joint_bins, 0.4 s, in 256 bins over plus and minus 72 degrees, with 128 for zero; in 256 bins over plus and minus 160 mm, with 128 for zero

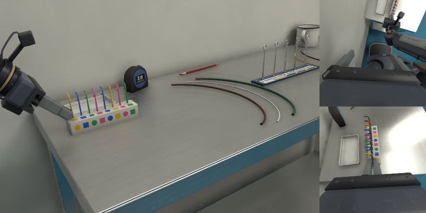R joints -40 58 5 103 -95 51 128, 500 66 846, 70 -11 -71, -16 -99 0, 5. L joints 41 -27 48 98 -1 92 3, 289 195 1176, 17 0 -99, 0 -100 0, 110. Torso joints 465. Camera 290 -514 1089, 58 72 -39, 76 -65 -6

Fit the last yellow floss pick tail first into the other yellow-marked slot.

128 128 128 128 128 128 128 46 128 128 128 128 128 128 128 255 128
